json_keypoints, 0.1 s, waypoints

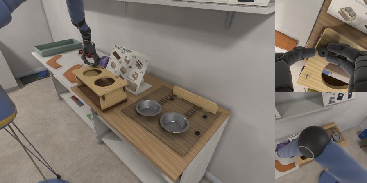R 798 180 157, 0 -1 -100, 19 -98 1, 26, tips 0 -25 158, 15 24 160, -15 23 160. Base. Camera 55 -794 685, 68 48 -56, 58 -82 0
{"arm": {"points": [798.1, 181.2, 276.7, 793.8, 202.7, 156.6, 802.7, 157.8, 156.9], "thumb": [0.0, -24.8, 158.3], "index": [15.2, 23.8, 159.8], "middle": [-15.2, 23.3, 159.7]}, "base": [0.0, 0.0, 0.000]}

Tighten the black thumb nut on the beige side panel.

{"arm": {"points": [797.7, 180.4, 276.0, 787.8, 201.0, 155.9, 807.9, 158.5, 156.2], "thumb": [0.0, -25.5, 158.3], "index": [15.2, 24.0, 159.8], "middle": [-15.2, 23.4, 159.7]}, "base": [0.0, 0.1, 0.001]}
